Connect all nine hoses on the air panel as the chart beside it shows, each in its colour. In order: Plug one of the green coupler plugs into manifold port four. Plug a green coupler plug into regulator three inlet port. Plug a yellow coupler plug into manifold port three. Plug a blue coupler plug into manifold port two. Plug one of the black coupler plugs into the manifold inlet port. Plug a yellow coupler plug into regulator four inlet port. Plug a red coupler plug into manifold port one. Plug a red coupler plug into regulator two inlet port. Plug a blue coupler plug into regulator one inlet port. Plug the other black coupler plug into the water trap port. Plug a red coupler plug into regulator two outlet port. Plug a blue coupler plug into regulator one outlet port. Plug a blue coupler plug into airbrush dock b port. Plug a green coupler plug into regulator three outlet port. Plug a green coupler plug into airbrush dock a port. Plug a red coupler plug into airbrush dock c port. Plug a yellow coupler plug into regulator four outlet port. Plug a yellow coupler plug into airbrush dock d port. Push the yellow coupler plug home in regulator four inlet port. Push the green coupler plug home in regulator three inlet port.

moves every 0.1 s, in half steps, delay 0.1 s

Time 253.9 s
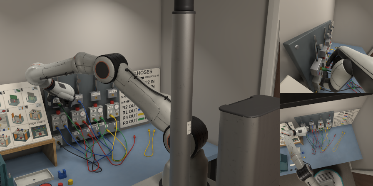C515 R397610605473586543584499554010t524544655i525589657m509562605r486557593l470556584e477541501

R551478484
R566478504
R582482524
R597494537498502499500
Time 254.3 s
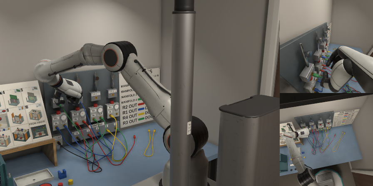C515 R411606605472586543584500554010t524544655i525589657m509562605r486557593l470556584e487529498

R608506547498504499500
R607516550500510500500
R609522551502514501500
R607528550502518501500
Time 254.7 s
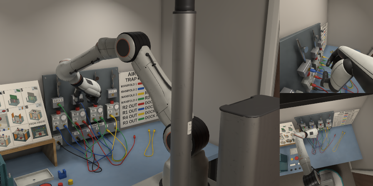C515 R431609614474586544586500550010t524544655i525589657m509562605r486557593l470556584e495524499

R605526549503520499500
R602532550503522499500
R600536551502524501500
R598544555504524502500
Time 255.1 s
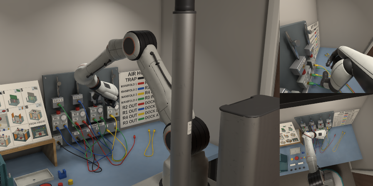C515 R458617626481585549594501535010t524544655i525589657m509562605r486557593l470556584e502524506

R588548557504524500500
R584558557504524500500
R579568559504524500500
R570574558504522500500
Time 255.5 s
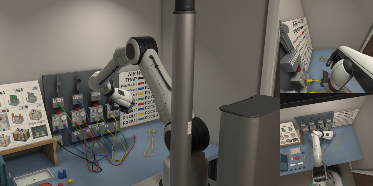C515 R475628638488584553598501520010t524544655i525589657m509562605r486557593l470556584e503529514

R561580554504518500500
R552592545504516500500
R538596532504514500500
R519594515
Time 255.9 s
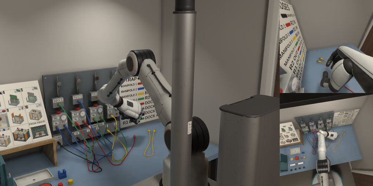C515 R489650649497583556600500505010t524544655i525589657m509562605r486557593l470556584e501546529

R506586501502504501500
R498570495
R496558494
R498542495
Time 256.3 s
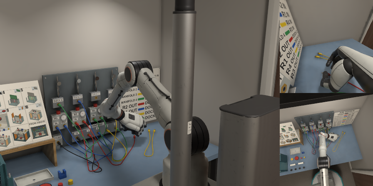C515 R490666650498582557600501503010t524544655i525589657m509562605r486557593l470556584e499555534

R499526497
R499510497
R501502498
hold
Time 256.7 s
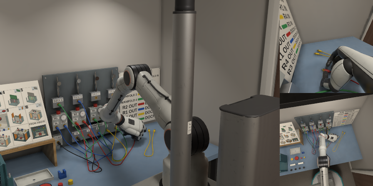C515 R490670650497582557600501504010t524544655i525589657m509562605r486557593l470556584e499558535

hold
hold
hold
R499498497
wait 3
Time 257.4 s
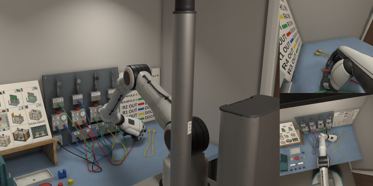C515 R490670649497582557600501504010t524544655i525589657m509562605r486557593l470556584e498558535

R505506494500496500500
R510512492
R510514493500498500500
R503514497
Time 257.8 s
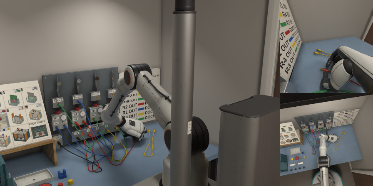C515 R491673648496582557600501506010t524544655i525589657m509562605r486557593l470556584e499557535

R501518498
R501516498
R501508498
hold
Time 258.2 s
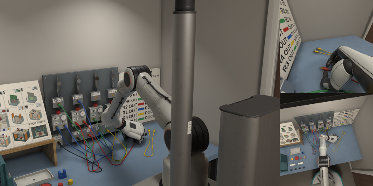C515 R491676648496582557600500506010t524544655i525589657m509562605r486557593l470556584e499559536

Rl500499501
hold
Rt500503500i500497500
Rt500505500i500495500
Ri500495500
Ri500495500
Rt499502500i500495500
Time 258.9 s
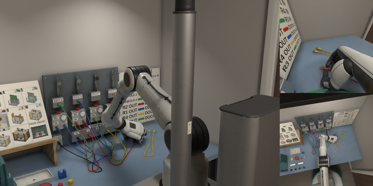C515 R491676648496582557600500506003t525548655i525584657m509562605r486557593l470555585e499559536

Rt499503500i500495500
Rt500503500i501495500
Rt499504500i500498500
Rt500502499i501498499l500501499
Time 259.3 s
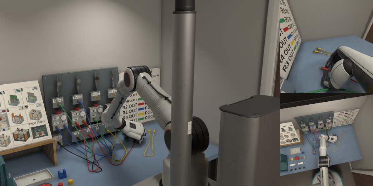C515 R491676648496582557600500506000t525550655i526580657m509562605r486557593l470555585e499559536

R501502498t500506496i501494496m500500496r500501497l501501497
Rt501510495i502489494r500500496l501501496
Rt501510495i502489494m500500495r500500496l501501496
Rt501511496i502489495m500500495r500500496l501501496
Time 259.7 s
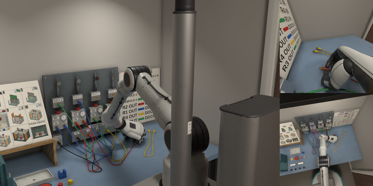C515 R491676648496582557600500506000t525552654i526579656m509562602r486557591l470556582e499559536

R501500498502500501500r500500496l501501497
Rm500500496r500501496l500501497
Rt501511495m500500496r499501496l500500497
Rm500500496r499501496l500501497
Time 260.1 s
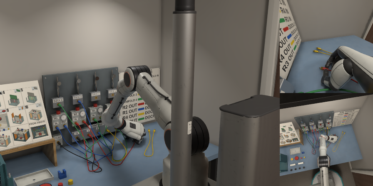C515 R491676648496582557600500506000t525552654i527578656m509562597r487557586l470557578e499559536

R501496498m500500496r499501496l500501497
R501490498
R500482500t501509496i501491495m500501497r500502498l500501497
R501468498t500505497i500494497m500502498
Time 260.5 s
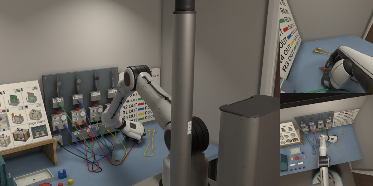C515 R491675648496582557600501506000t525552654i527578656m509562591r486558581l469559574e499558535

R501456498t500504498i500496498m500502498r500502499
R501442498500496500500r499502499
R502430496498490499500t501506498i501495498
R503418497498480499500
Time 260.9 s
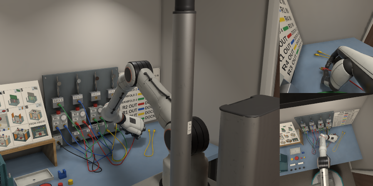C515 R491666648495582557600501507000t525551654i526579656m509564589r486560580l469560572e500552533

R500408496498470499500t501507497i501494496
R486398487496460498500t501508497i501492496
R466394478496452498500t501509496i502491495
R441400469497452497500t502510495i502490495
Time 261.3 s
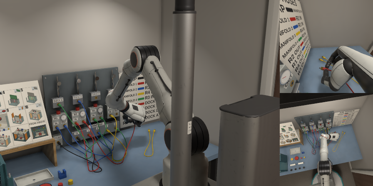C515 R488644646481583552594500534000t525552654i526579656m509564589r485561579l469560572e509531520

R426412460497456497500t502511495i502489494
R415424451498472499500
R415434446497488501500t501512495
R417444451
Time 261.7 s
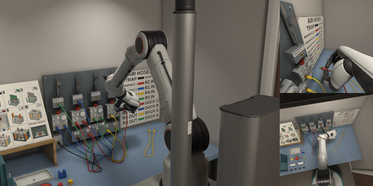C515 R470626637470585544582499557000t525552654i526578656m509564589r485561579l469560572e510521508

R423452461
R432458471
R438460483
R450470493
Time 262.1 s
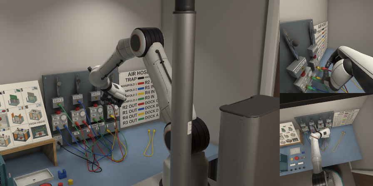C515 R454615630470585544582499558000t525552654i526578656m509564589r485561579l469560572e506521504

R458480501
R470488508
R480494511
R495498506
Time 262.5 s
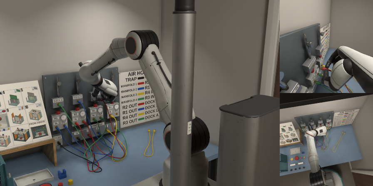C515 R445611631470585543582500558000t525552654i526578656m509564589r485561579l469560572e502524506

R501498503502500501500t502510495i502490495
R503496499t501506497i501494497
Rt501505498i501495498
hold
